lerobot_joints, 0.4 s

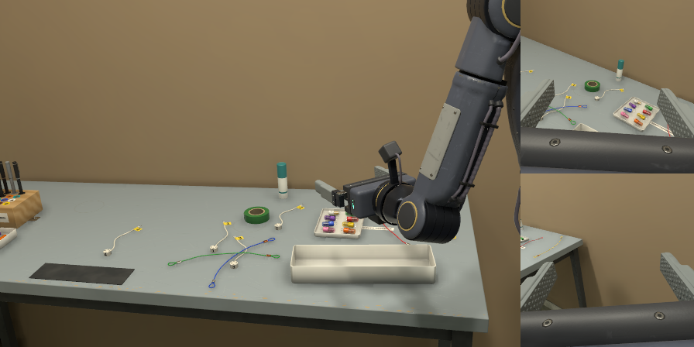R joints 14 18 2 144 106 63 5, 378 -63 216, 54 84 -7, 84 -54 4, 110. L joints 23 -9 -102 143 111 82 20, 52 560 233, 52 85 -7, 86 -52 1, 110. Torso joints 521. Base. Camera -822 68 641, 73 58 -36, 60 -80 -7
{"right_j1.pos": 14.1, "right_j2.pos": 17.7, "right_j3.pos": 2.1, "right_j4.pos": 144.0, "right_j5.pos": 105.6, "right_j6.pos": 62.6, "right_j7.pos": 4.6, "right_grip.pos": 100, "left_j1.pos": 23.5, "left_j2.pos": -8.7, "left_j3.pos": -102.5, "left_j4.pos": 142.6, "left_j5.pos": 110.5, "left_j6.pos": 82.0, "left_j7.pos": 20.2, "left_grip.pos": 100, "t1.pos": 521.4, "forward.pos": 0.0, "left.pos": 0.0, "turn_left.pos": 0.0}

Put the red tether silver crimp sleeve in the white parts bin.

{"right_j1.pos": 14.2, "right_j2.pos": 17.9, "right_j3.pos": 2.1, "right_j4.pos": 143.9, "right_j5.pos": 105.6, "right_j6.pos": 62.6, "right_j7.pos": 4.5, "right_grip.pos": 100, "left_j1.pos": 14.9, "left_j2.pos": 6.6, "left_j3.pos": -110.4, "left_j4.pos": 146.8, "left_j5.pos": 119.9, "left_j6.pos": 86.9, "left_j7.pos": 25.4, "left_grip.pos": 65, "t1.pos": 522.0, "forward.pos": 0.2, "left.pos": 0.2, "turn_left.pos": 0.0}
